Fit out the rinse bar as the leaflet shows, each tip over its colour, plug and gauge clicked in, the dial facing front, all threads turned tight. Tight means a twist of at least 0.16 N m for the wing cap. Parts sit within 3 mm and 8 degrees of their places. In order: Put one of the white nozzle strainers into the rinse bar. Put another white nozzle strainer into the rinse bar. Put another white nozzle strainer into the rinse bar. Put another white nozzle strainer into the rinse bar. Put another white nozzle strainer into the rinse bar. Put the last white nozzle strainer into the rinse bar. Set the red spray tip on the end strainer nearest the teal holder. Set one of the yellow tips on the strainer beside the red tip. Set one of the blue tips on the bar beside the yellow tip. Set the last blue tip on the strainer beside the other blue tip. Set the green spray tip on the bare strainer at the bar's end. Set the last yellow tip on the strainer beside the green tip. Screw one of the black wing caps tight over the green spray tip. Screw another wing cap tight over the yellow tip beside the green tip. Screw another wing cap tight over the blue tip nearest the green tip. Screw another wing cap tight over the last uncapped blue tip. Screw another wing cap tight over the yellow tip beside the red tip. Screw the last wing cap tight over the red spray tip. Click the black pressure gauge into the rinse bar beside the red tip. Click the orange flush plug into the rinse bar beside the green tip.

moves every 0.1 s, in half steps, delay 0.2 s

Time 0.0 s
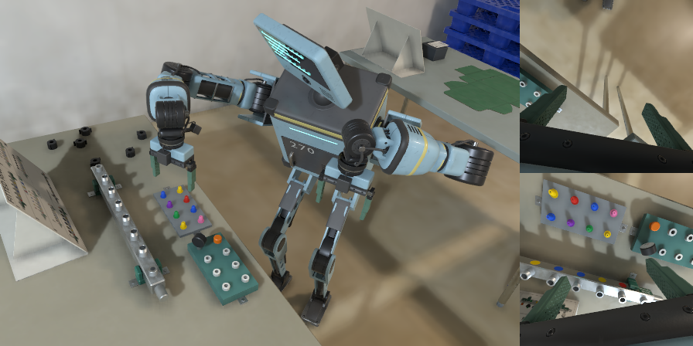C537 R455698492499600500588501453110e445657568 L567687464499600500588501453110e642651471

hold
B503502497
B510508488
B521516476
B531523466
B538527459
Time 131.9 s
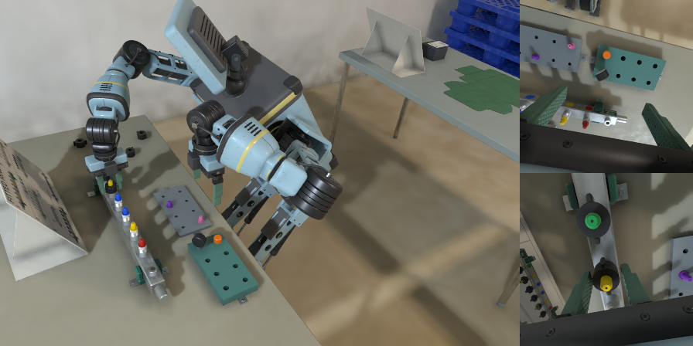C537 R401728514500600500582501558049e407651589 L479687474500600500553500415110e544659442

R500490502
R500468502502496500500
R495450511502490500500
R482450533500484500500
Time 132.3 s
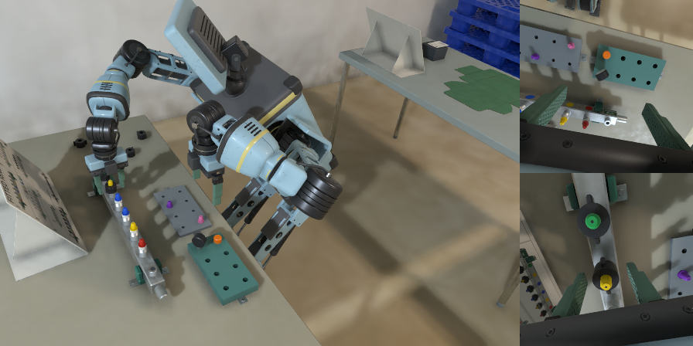C537 R401727515500600500582501558058e407651589 L479687474500600500553500415110e544659442

R463464559498482498500e472488566
R447482586500482498500e459504590
R438498599500482500500e458514594
R437510603500482500500e465516599
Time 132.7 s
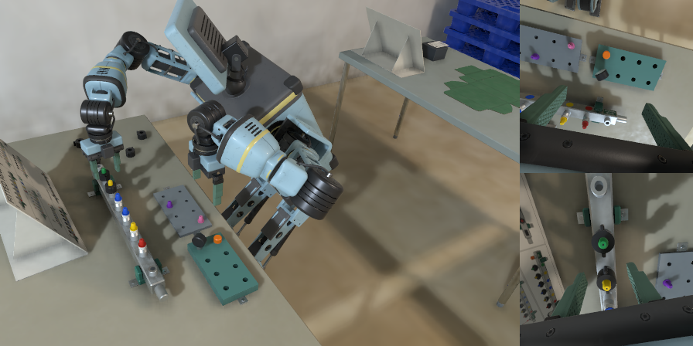C537 R396717524500600500574500567058e404647597 L479687474500600500553500415110e544659442

R437514601500482500500e467530599
R437518601500482500500e474532594
R437524603502482500500e484528591
R437526601502482500500
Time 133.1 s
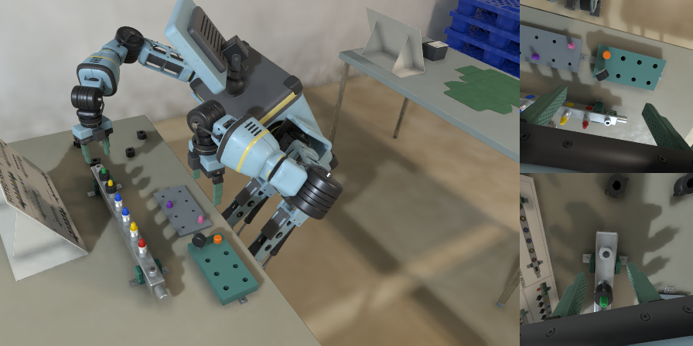C537 R382719545500600500565500576058e396651619 L479687474500600500553500415110e544659442

R438526599500482500500
R438528599500482500500
R439532601500482500500
R439534601500484502500
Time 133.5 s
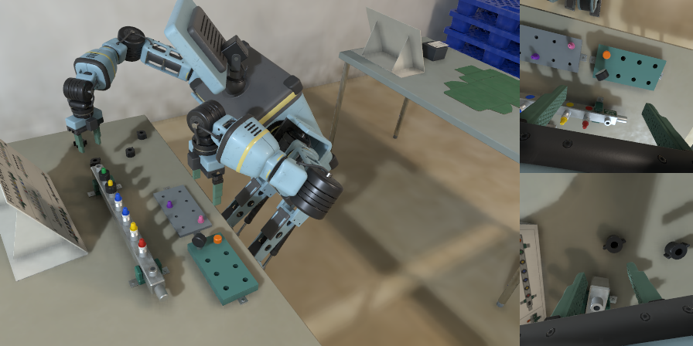C537 R370724564500600500555500584058e394658638 L479687474500600500553500415110e544659442

R438534599500482502500
R438538597500482500500
R445538586500484500500
R458536566500486502500
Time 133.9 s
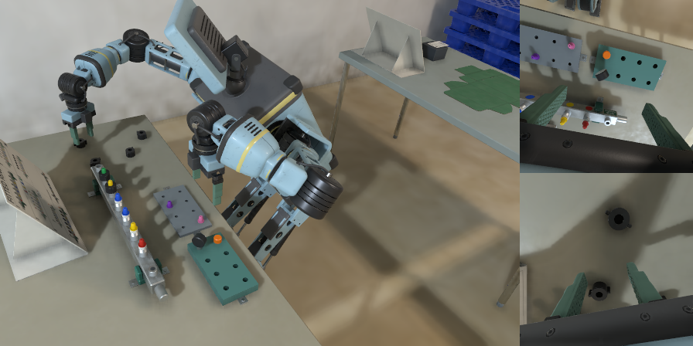C537 R356731586500600500543500590058e395665653 L479687474500600500553500415110e544659442

R473528542500488502500
R488516520
hold
hold
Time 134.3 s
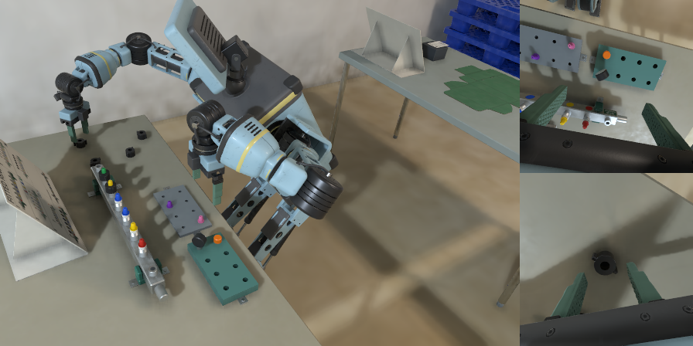C537 R346739601500600500533500594058e396671660 L479687474500600500553500415110e544659442

hold
R500500500
hold
R498500500
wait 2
R497516496
R497534494
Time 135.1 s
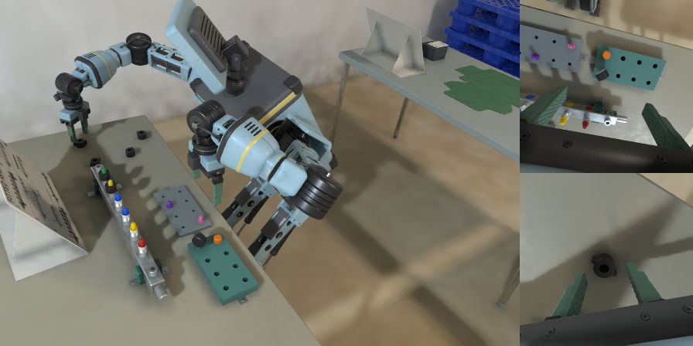C537 R346739602500600500533500594058e396671660 L479687474500600500553500415110e544659442

R497538496
R498530498502502500500
R500518500
R500508500500500500468
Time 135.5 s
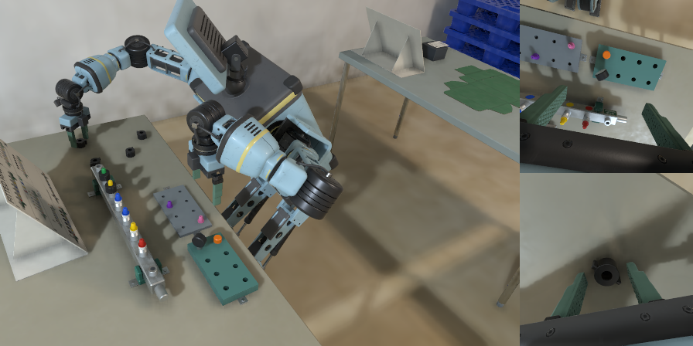C537 R346744601500600500533500594058e395673659 L479687474500600500553500415110e544659442

hold
hold
hold
hold
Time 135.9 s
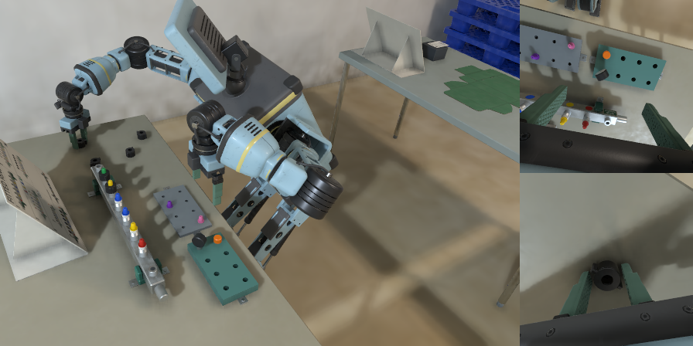C537 R346747601500600500533500594037e395674658 L479687474500600500553500415110e544659442

hold
R500496500500494500500
R502478498500466500500
R505456491500434500500
R520436467498408500500
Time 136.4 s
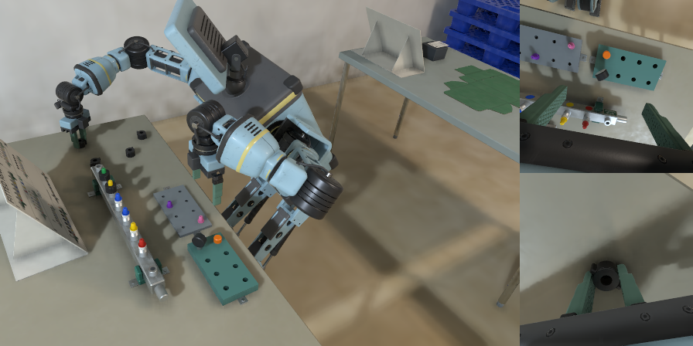C537 R346747601500600500533500594033e395674658 L479687474500600500553500415110e544659442

R535430443498394500500
R544436424500388500500e493470465
R549446415500386500500e492470457
R555454410500384498500e489478447
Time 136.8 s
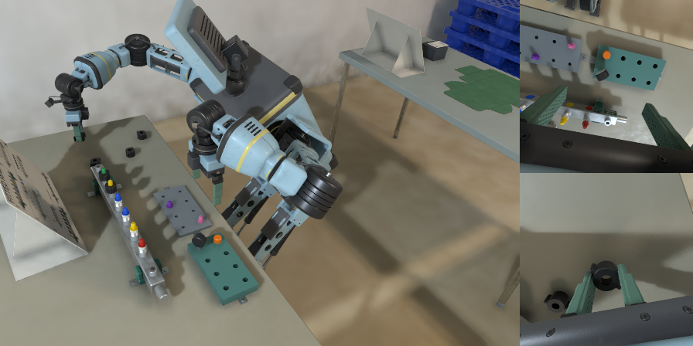C537 R350735594500600500470500595033e395671657 L479687474500600500553500415110e544659442

R556460408498384498500e491480447
R554466408498386500500
R556468408498386500500
R558472408500386500500
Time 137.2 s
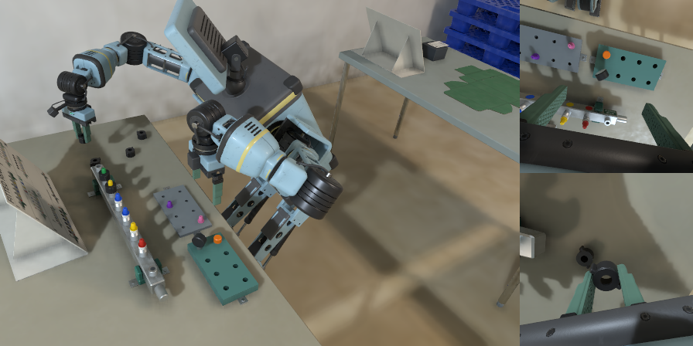C537 R360725578500600501413500550033e393665646 L479687474500600500553500415110e544659442

R556474406500386500500e498486422
R556476406500386498500
R558476406498386498500
R558478406498386498500
